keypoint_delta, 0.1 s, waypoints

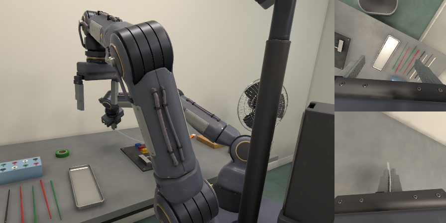R -265 397 1160, -7 80 60, 60 -45 66, 4. L -199 155 664, 0 100 0, -60 0 -80, 110. Base. Camera 1309, 2 25 97, 100 -6 0

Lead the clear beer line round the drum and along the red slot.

R488502446520500500512502495 L500500500500500500500500500 B501500500
